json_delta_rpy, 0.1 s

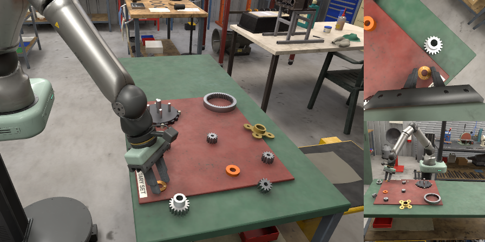R 479 -440 25, 26 -22 -94, -64 -77 0, 35. Camera 401 -926 525, 21 82 -54, 97 -23 4

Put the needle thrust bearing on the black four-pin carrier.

{"arm": {"position": {"x": 0.4, "y": 1.6, "z": 5.9}, "grip": 0.22}}
